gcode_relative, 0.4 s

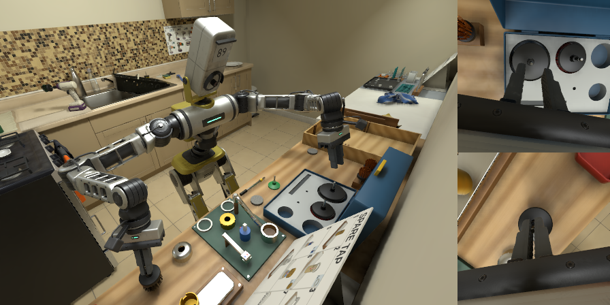R 423 -474 85, 28 -19 -94, -56 -83 0, 5. L 578 173 167, 34 -3 -94, -9 -100 0, 25. Base. Camera 810 -479 622, -66 52 -55, 65 76 -6

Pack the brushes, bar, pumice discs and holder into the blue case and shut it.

T1 G91 G1 X12.1 Y32.4 Z76.7 A0.1 B-0.1 C8.7 S0.2
